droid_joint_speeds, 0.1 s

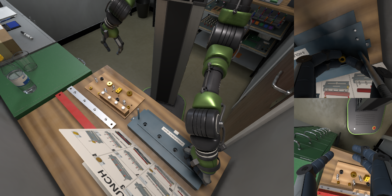R joints 1 -52 134 -41 -82 -88, 147 -294 103, 0 0 -100, -5 100 0, 42, tips 0 -30 146, 12 29 147, -12 29 146. L joints -4 11 78 -31 -62 -127, 581 234 38, 0 -1 -100, 76 65 0, 8, tips 0 14 129, 12 -11 131, -12 -11 131. Torso joints 767. Base. Camera 733 97 604, -55 -17 -82, -33 95 2

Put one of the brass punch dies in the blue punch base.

[0.00, 0.00, 0.00, 0.00, 0.00, 0.00, 0.67, 0.000, 0.000, 0.000, 0.000, 0.000, 0.000, 0.000, 0.000, 0.000, 0.00, 0.00, 0.00, 0.00, 0.00, 0.00, 0.92, 0.000, 0.018, 0.002, 0.000, -0.022, 0.008, 0.000, -0.025, 0.001, 0.000, 0.000, 0.000, 0.00]
